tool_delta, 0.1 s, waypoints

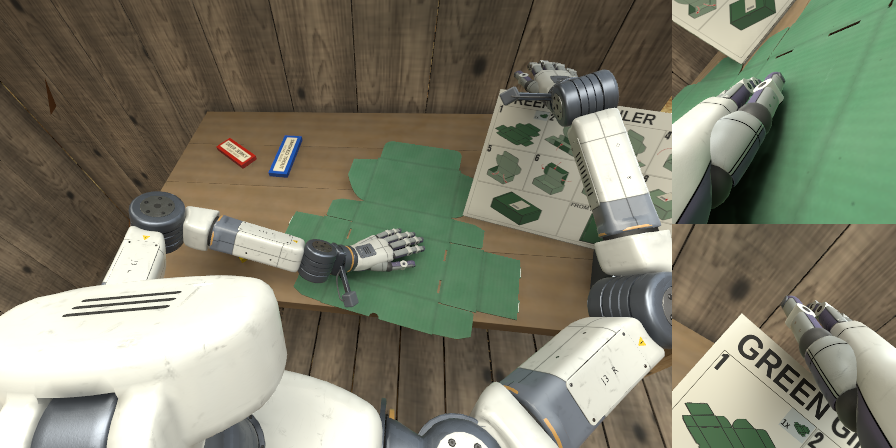R 374 502 653, 8 93 35, 21 -36 91, 30, tips 56 104 75, 27 143 97, 4 153 102, -17 144 97, -40 123 85. L 52 777 436, 29 95 15, -86 33 -38, 30, tips 55 -104 74, 27 -143 97, 4 -154 102, -17 -145 97, -40 -123 85. Base. Camera 1533, -8 80 60, 100 10 0

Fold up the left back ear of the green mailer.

R499502503500500500501t500500500i500500501m500500500r500500501l500500500 L501510517490501498485t500500500i501506507m500529522r500501502l500500500 B500500500
